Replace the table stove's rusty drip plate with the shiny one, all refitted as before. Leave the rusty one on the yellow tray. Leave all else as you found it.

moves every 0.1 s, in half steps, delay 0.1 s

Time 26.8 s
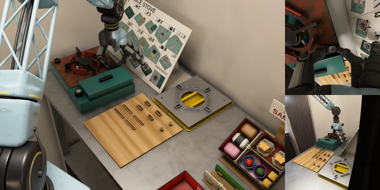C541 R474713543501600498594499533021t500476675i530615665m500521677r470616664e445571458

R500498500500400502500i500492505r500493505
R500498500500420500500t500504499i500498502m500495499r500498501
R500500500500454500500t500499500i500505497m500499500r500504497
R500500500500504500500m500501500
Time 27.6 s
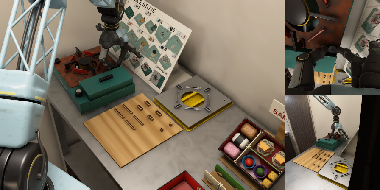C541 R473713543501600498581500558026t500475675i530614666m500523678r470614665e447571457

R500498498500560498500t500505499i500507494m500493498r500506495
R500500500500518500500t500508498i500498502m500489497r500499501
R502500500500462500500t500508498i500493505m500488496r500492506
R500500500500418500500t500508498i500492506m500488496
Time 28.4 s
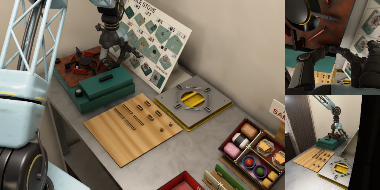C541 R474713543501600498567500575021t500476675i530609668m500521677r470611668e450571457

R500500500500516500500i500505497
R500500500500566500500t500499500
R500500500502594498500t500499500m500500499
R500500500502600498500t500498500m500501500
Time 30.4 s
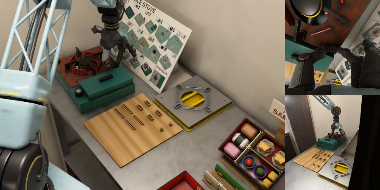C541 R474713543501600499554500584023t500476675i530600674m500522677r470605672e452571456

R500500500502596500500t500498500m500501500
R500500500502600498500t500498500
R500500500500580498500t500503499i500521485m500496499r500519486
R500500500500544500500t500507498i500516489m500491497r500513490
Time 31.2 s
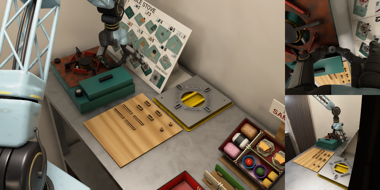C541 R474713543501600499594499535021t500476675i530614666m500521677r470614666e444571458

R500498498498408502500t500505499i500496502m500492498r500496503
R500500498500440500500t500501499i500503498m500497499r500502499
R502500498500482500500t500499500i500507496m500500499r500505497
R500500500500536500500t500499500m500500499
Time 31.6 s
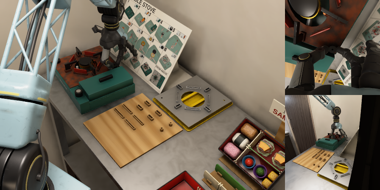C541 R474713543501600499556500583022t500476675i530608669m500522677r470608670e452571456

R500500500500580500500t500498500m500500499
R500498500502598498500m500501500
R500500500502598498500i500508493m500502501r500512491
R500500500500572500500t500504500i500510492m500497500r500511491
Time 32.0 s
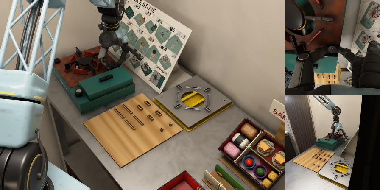C541 R474713543501600499592499540027t500474675i530614666m500523677r470613667e444571458

R500500500500536500500t500507498i500505496m500491498r500502498
R500500500500484500500t500509497i500494505m500488496r500495504
R500500500500434500500t500507498i500492506r500494505
R502500500500408500500t500508498i500492506m500489497r500496503
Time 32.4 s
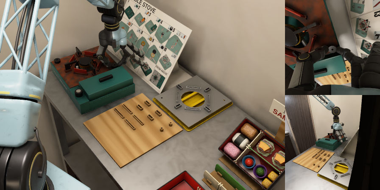C541 R473713543501600499595499530022t500476675i530618663m500521677r470614666e445571458

R500498498500400502500i500494505r500497502
R500498498500414502500t500505499i500501500m500494498r500499501
R502500500500448500500t500500499i500505496m500498499r500502498
R500500500500492500500t500499500m500500499r500504497
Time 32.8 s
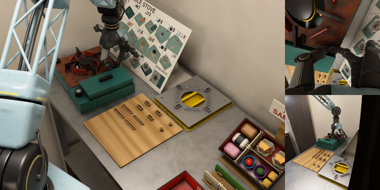C541 R474713543501600499561500579022t500477675i530610669m500521677r470609670e452570456

R500500500500546500500t500499500m500501500
R500500500500586500500t500499500i500504497r500501500
R500500500500600498500t500499500m500501500
R500500500500596498500i500515488r500511491
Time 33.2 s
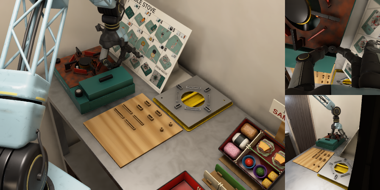C541 R474713543501600499579500561025t500475675i530610669m500523677r470613667e449571457

R500500500500566500500t500504499i500513490m500495499r500511491
R500500500500528500500t500507498i500506495m500490497r500506495
R500500500500474500500t500508498i500495504m500488497r500496503
R500500500500426500500i500492506m500490497r500492506
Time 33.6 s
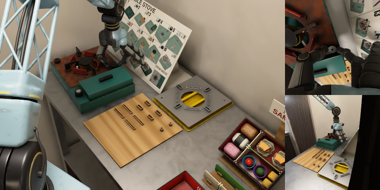C541 R474713543501600498599499516023t500475675i530621660m500521677r470620661e442572459

R500498498500404502500t500508498i500492506m500490497r500493505
R500498498500400502500i500492506m500490497
R500500500500420500500t500504499i500499501m500495498r500502499
R500500500500454500500t500499500i500504497m500499500r500506496
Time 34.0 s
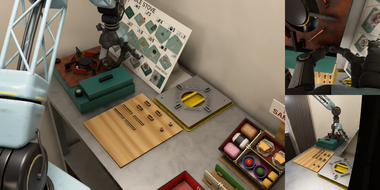C541 R474713543501600499569500572021t500477675i530612667m500521677r470607671e450571457

R500500500500504500500m500501500
R500500500500558500500t500499500
R500500500500590500500t500499500m500501500
R500500500500598500500t500498500
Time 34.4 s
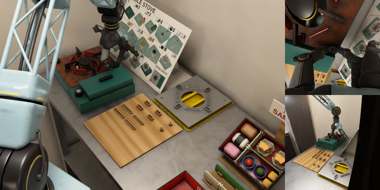C541 R474713543501600499569500572024t500475675i530613667m500523677r470612667e450571457

R502500500500590498500t500501500i500512490m500499500r500512490
R500498500500560498500t500505499i500510492m500494499r500510492
R498498500500528500500t500508498i500504497m500489497r500503497
Rt500508497i500495504m500488496r500494504
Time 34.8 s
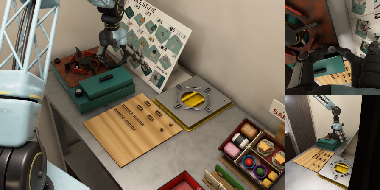C541 R473713543501600498599499516023t500475675i530620661m500522677r470621661e442572459

Rt500508498i500491507m500488496r500492506
R500500498500500498500i500491506r500492506
Ri500494504r500492505
Ri500494504r500492505
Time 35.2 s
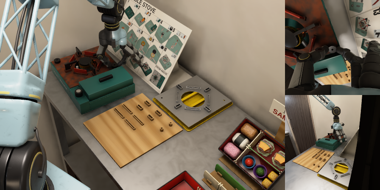C541 R473713543501600498599499514021t500477675i530611668m500521677r470612667e441572459

R502500500500490500500i500492505r500492505
R500500498500454502500i500493504r500492505
R500500498500418502500
R502500498500402502500i500497502r500496502
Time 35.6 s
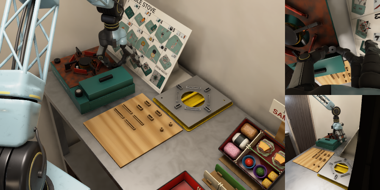C541 R473713543501600498596499528021t500477675i530604672m500521677r470603673e443572458

R500500498500402502500t500507498i500497501m500489497
R500500500500426500500t500503499i500499500m500495499r500500499
R500500500500462500500t500499500i500501499m500499500r500502499
R500500500500516500500m500501500
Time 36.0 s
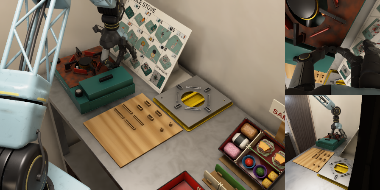C541 R474713543501600499558500582021t500477675i530600674m500521677r470599675e452571456

R502500498500566500500t500499500
R500500500500594500500t500499500m500501500
R500500500500600498500t500498500m500501500
R500500500500586498500t500502499i500522484m500497499r500523484e452506510
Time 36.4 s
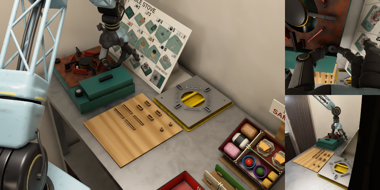C541 R474713543501600498584500555026t500474676i530602673m500523678r470601674e448571457

R500500500502552498500t500506499i500518488m500492498r500519487
R500500500500506500500t500509498i500506496m500487496r500506496
R500500500500452500500t500508498i500492505r500496503
R500500500500414500500t500508498i500492506m500488496r500495504
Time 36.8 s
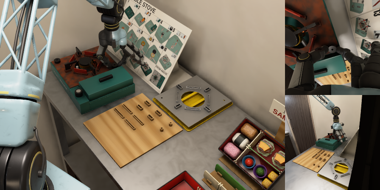C541 R474713543501600499598499519022t500476675i530618662m500521677r470616664e442572459

R500498498500402502500i500492505r500498501
R500500500498404502500t500506498i500494504m500490497
R500500500500434502500t500502499i500499500m500496499r500501500
R500500500500472500500t500499500i500504497m500501500r500500501
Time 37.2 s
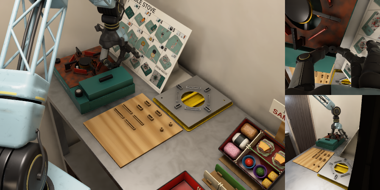C541 R474713543501600498559500581021t500477675i530606670m500521677r470609669e452571456

R500500500500526500500r500499501
R500500500500574500500t500499500r500501500
R500500500500596500500t500499500m500501500r500501499
R500500500500600498500t500498500m500501500
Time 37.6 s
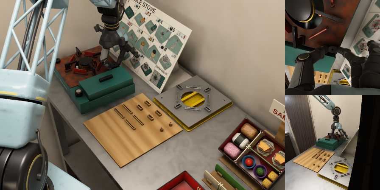C541 R474713543501600498574500567025t500475676i530610667m500523678r470610669e449571457

R500500500500580498500t500503499i500513491m500496499r500514488
R500500500502546498500t500507498i500508495m500491497r500514489
R502500498500496500500t500509498i500496503m500487496r500508494
R500498498500442500500t500508498i500492506r500499501
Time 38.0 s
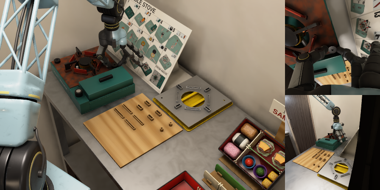C541 R474713543501600499599499516022t500476675i530620661m500521677r470615665e442572459

R500500498500410500500i500492506r500496503
R500498498500400502500i500492505r500496502
R502498500498408502500t500505499i500495503m500492498r500498501
R502498500500438500500t500501499i500501499m500497499r500502499
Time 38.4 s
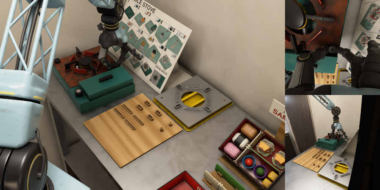C541 R474713543501600499569500573021t500477675i530608669m500521677r470610669e451571457

R500500498500482500500t500499500i500505496m500501500r500500501
R500500498500536500500i500505497r500500501
R500500500500580500500t500499500r500501500
R500500500500598500500t500498500m500501500
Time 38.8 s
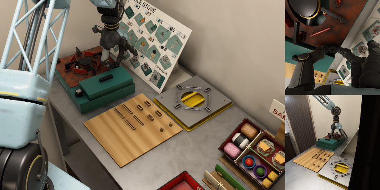C541 R474713543501600499564500577024t500475675i530611667m500523678r470611669e451571457

R500500500502598498500t500499500i500512491r500508494
R500500500500572498500t500504499i500510492m500495499r500511490
R500498500500536500500t500507498i500502498m500490497r500507494
R502500500500484500500t500509497i500495504m500487496r500499500
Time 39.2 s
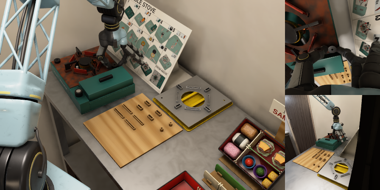C541 R473713543501600498598499518024t500475675i530621661m500522677r470617663e442572459

R500500500500434500500i500493505r500495504
R500500498500408500500t500508498i500495503r500496503
R500500498500400502500i500497502r500498502
R500498500500414502500t500505499i500502499m500494498r500499501
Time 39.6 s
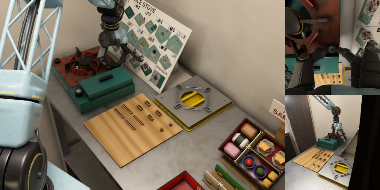C541 R474713543502600499584499555021t500476675i530609670m500520677r470611668e447571457

R500498500500448502500t500501500i500505497m500499500r500501500
R500500498500492500500t500499500i500506496m500500499
R500500500500546500500m500500499
R500500500500586500500t500498500m500500499
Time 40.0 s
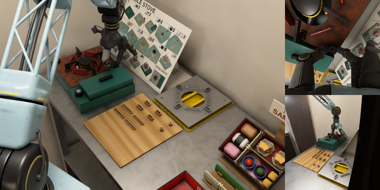C541 R474713543501600499560500580024t500475675i530611668m500522677r470610669e451571457

R500500500500600498500m500501500
R500500500500596498500t500501500i500511491m500501501r500513489
R500500500500566500500t500504499i500512490m500496499
R500500500500532500500t500508498i500506495m500490497r500508494
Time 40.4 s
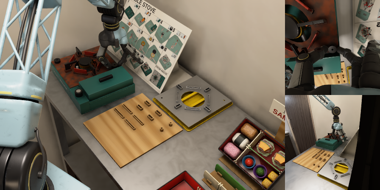C541 R474713543501600499596499529027t500474676i530613666m500524677r470611668e443572458

Rt500508497i500497502m500488496r500499500
R500498500500502498500t500508498i500494505m500490497r500495503
Ri500494504r500494505
Ri500497502r500492505
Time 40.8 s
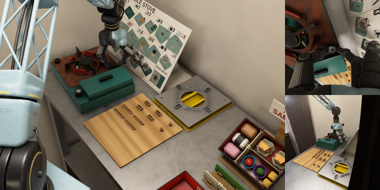C541 R474713543501600499599499514021t500476675i530613667m500521677r470614666e441572459

Rt500508498i500497502m500490497r500492505
Ri500495503r500492505
R500500500500480500500r500492504
R500500498500442502500
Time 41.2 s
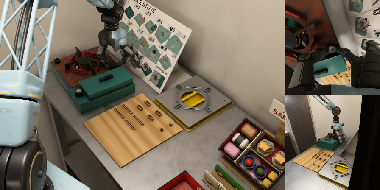C541 R473713543502600499599499514021t500477675i530608670m500521677r470605671e441572459

R502500498500412502500i500496502r500495502
R502500500500402502500i500496502r500495502
R502500500500408502500t500505498i500498501m500492497r500497502
R502500500500436500500t500502499i500501499m500497499r500501500
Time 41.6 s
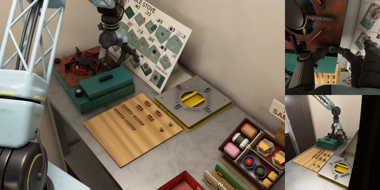C541 R473713543501600499576500565021t500477675i530603673m500521677r470598675e449571457

R500498500500476500500t500499500i500503499m500501500r500503499
R500500498500532500500
R500500500500578500500t500499500m500501500
R500500500500598500500t500499500i500499500m500501500
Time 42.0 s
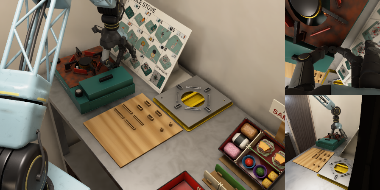C541 R474713543501600499563500578024t500475676i530606672m500523677r470599675e451571457

R500500500500600498500i500505496m500502501r500508495
R500500500500576498500t500504499i500518486m500496499r500524484
R500500500500540498500t500507498i500512491m500491498r500517489
R502500500500490500500t500509497i500499501m500487496r500501499
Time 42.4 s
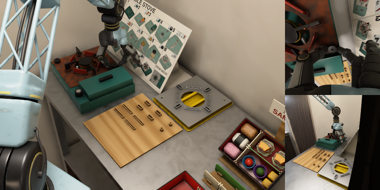C541 R474713543501600499598499521026t500474676i530611668m500524678r470608669e442572458

R500500500500438502500m500490497r500493505
R500500498500408502500t500509498i500492505m500490497r500492505
R500498498500400500500i500492505r500492505
R500498500500412500500t500505499i500497502m500493498r500496503
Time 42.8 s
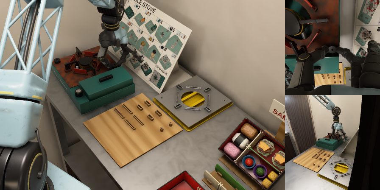C541 R474713543501600499585500553021t500476675i530610668m500521677r470610668e447571458

R502500500500444502500t500501499i500503499m500498499r500502499
R502500500500488502500t500499500i500505497m500500499r500505497
R500500500500542500500t500499500
R500500500500582498500t500499500i500502499m500501500
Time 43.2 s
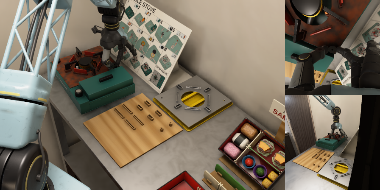C541 R474713543501600499556500583023t500475676i530611668m500522677r470609669e453571456

R500500500500598498500t500499499i500502499m500501500
R500500500500598500500t500501500i500516487m500502501r500514489
R500500500502570500500t500505499i500512490m500496499r500512491
R500500500500532498500t500508498i500506495m500491498r500502498
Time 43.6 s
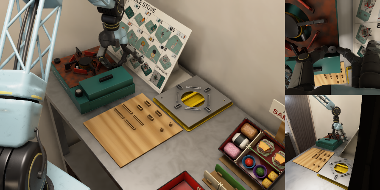C541 R474713543501600498595500530026t500474676i530613667m500524677r470614666e444572458

R500498498500478500500t500509497i500497502m500488496r500494505
R500500500500430500500i500494504m500490497r500492506
R502498498500406502500t500508498i500495504m500489497r500492506
R500498500500400502500i500498502m500490497r500492506
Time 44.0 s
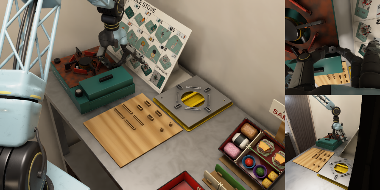C541 R473713543501600499588499548021t500477675i530610669m500521677r470614666e447571457

R500498500500416500500t500504499i500501499m500494498r500498502
R500498498500450500500t500500499i500502498m500499500r500504497
R500500500500500500500t500499500i500502499m500501500
R502500500500554500500i500502499
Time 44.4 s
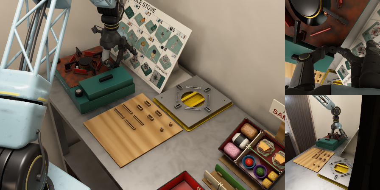C541 R474713543502600499554500584023t500476675i530609669m500522677r470611668e452570456

R500500500500588500500t500499500m500501500r500504497
R500500500500598500500
R500500500500592498500t500501500i500513489r500513489
R500500500500562498500t500505499i500512490m500494499r500511491
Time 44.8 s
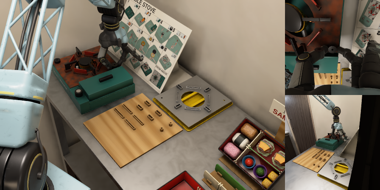C541 R474713543501600499590500543026t500474676i530611668m500523677r470612667e446571458

Rt500508498i500505496m500489497r500504496
R502500500500468500500t500508497i500497502m500488496r500496503
R500500498500422502500t500509497i500493505m500489496r500493506
R500498498500404502500i500494504r500495504
